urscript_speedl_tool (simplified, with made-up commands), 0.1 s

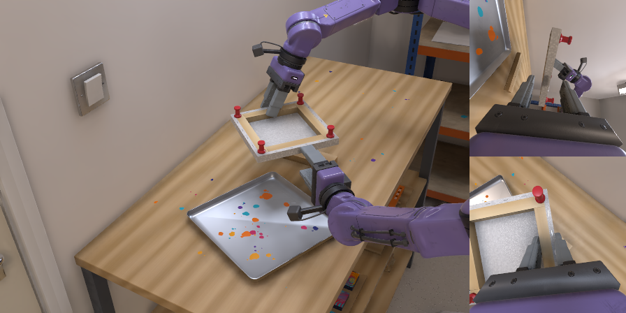R 58 653 1165, -40 91 -12, -31 -1 95, 29. L 129 667 941, -30 0 95, 0 -100 0, 52. Base. Camera 819, -3 56 83, 100 5 0

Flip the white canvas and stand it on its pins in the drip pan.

right: speedl(in_tool([0.000, 0.000, 0.000, 0.00, 0.00, 0.00]), a=5)
right: rq_move(255)
left: speedl(in_tool([0.000, -0.002, 0.091, 0.00, 0.00, 0.00]), a=5)
left: rq_move(114)
set_base([0.000, 0.000, 0.00])
